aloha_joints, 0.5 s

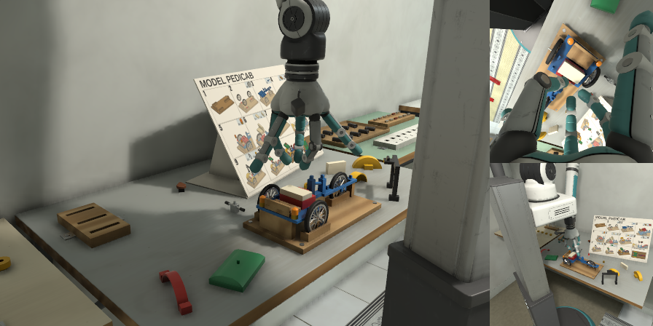R joints -29 60 141 -1 -21 28, 250 111 143, 0 1 -100, 100 5 0, 24, tips 0 -21 147, 110 -36 132, 12 16 146, -12 16 146, -111 -36 131. Torso joints 976. Base. Camera -407 510 388, 87 -38 -31, -41 -91 0
[-0.511, 1.046, 2.460, -0.019, -0.371, 0.483, 0.15, 0.000, -0.021, 0.147, 0.110, -0.036, 0.132, 0.012, 0.016, 0.146, -0.012, 0.016, 0.146, -0.111, -0.036, 0.131, 0.976, 0.000, 0.000, 0.000]

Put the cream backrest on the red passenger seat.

[-0.119, 0.993, 2.380, -0.004, -0.232, 0.103, 0.16, 0.000, -0.021, 0.146, 0.113, -0.037, 0.129, 0.012, 0.017, 0.146, -0.012, 0.016, 0.146, -0.113, -0.037, 0.129, 0.976, 0.000, 0.000, 0.000]
